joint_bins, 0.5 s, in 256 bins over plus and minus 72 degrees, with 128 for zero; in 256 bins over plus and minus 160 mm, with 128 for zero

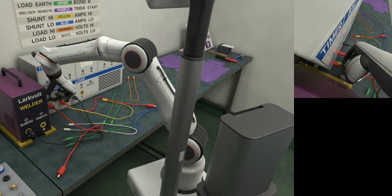R joints -39 31 77 -46 76 101, 652 383 95, 15 39 -91, 39 -87 -31, 0, tips 25 54 154, 26 79 156, 9 64 88, -15 62 78, -32 60 71. Torso joints 410. Base. Camera -440 486 717, 75 -44 -49, -47 -88 8

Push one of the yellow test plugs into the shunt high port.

128 131 123 128 130 126 0 128 128 128 128 128 128 128 128 128 128 128 128 128 128 128 128 128 128 128
